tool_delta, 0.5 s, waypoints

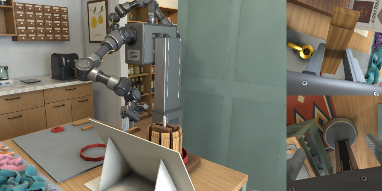R -230 41 2068, 0 100 0, 71 0 71, 110. L -79 450 1158, -10 71 -69, -53 -63 -57, 33. Base. Camera 563, 0 22 97, 100 0 0

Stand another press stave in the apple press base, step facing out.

R500500500 L596467471480522564491
